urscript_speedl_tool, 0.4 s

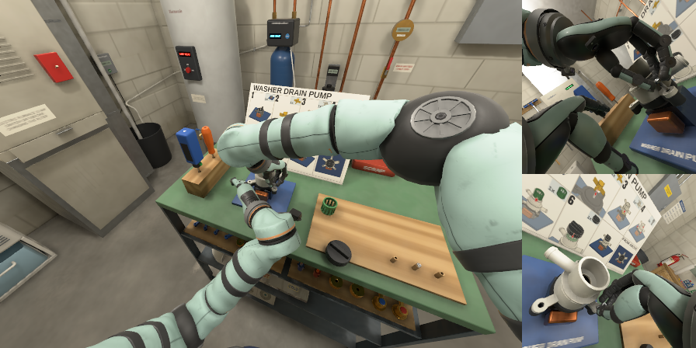R 26 379 367, 1 100 -1, 86 0 52, 4, tips 13 31 105, 20 47 105, 5 49 105. L -63 400 332, -28 81 52, 47 58 -66, 81, tips 13 11 103, 20 -89 104, 6 -90 106. Base. Head 10 32. Camera 478, -2 68 73, 100 3 0

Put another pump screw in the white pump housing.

speedl(in_tool([-0.001, -0.001, 0.009, 0.00, 0.00, 0.00]), a=5) # right
rq_move(246) # right
set_thumb([0.000, 0.000, 0.000]) # right
set_index([0.000, 0.000, 0.000]) # right
set_middle([0.000, 0.000, 0.000]) # right
speedl(in_tool([0.000, 0.000, 0.000, 0.00, 0.00, 0.00]), a=5) # left
rq_move(0) # left
set_thumb([0.000, 0.000, 0.000]) # left
set_index([0.000, 0.000, 0.000]) # left
set_middle([0.000, 0.000, 0.000]) # left
set_base([0.000, 0.000, 0.000])
set_head([0.00, 0.00])
